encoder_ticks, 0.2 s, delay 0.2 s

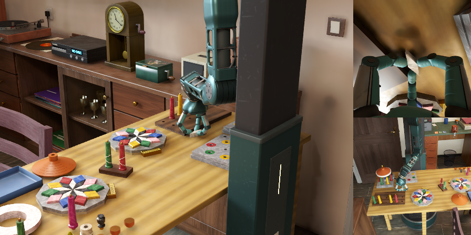R joints 29 -16 102 -27 -55 -135, 288 -160 848, 0 0 -100, -44 90 0, 24, tips 0 -20 137, 17 10 137, -18 10 137. Torso joints 834. Base. Camera -837 1210 1615, 62 -69 -37, -75 -67 0
2374,1871,3207,1741,1424,507,24,0,-20,137,17,10,137,-18,10,137,834,0,0,2048

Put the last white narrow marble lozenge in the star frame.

2374,1870,3215,1743,1417,503,8,0,-18,135,13,7,134,-14,8,134,834,0,0,2048
